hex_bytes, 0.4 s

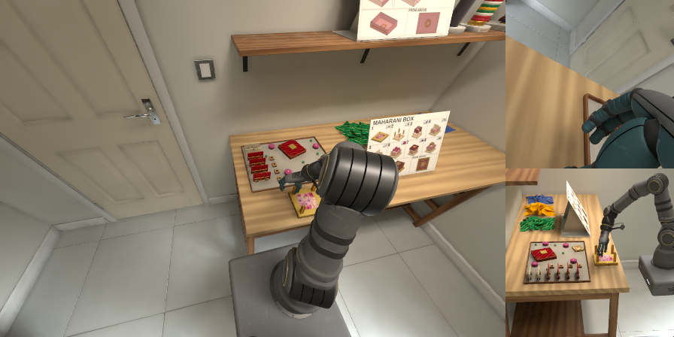R 153 585 400, 1 100 0, -94 1 34, 37, tips 13 16 105, 17 68 106, 3 65 105. Base. Camera 680, 0 75 67, 100 0 0

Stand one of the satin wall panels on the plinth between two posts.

67EB6C82A7FF809DE9B577FF8068017FF7B57FA8007D7801800800800
